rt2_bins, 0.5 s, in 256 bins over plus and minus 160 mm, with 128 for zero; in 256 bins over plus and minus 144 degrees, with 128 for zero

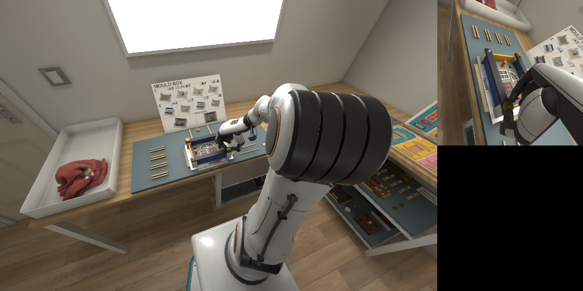R 484 -93 84, -2 0 -100, 69 72 -1, 7, tips 24 45 155, 26 85 157, 9 62 101, -14 58 89, -30 57 81. Base. Camera 15 129 669, 64 -23 -74, -34 -94 0

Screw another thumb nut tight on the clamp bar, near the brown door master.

0 127 127 127 128 127 100 255 128 128 128 128 128 128 128 128 127 128 128 128 128 128 128 128 128 128
